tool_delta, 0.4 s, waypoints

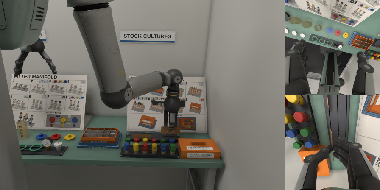R 139 446 883, 0 100 0, 4 0 100, 0, tips 0 -8 145, 23 7 146, 0 7 146, -23 7 147. L -463 195 901, 0 100 0, 98 0 19, 126, tips 0 76 145, 23 -74 147, 0 -74 147, -23 -74 147. Base. Camera 529, 0 32 95, 100 -1 0

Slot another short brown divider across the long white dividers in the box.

R555499478499501484500t500510495i500495498m500494498r500494498 L500500500500500500500 B500500500
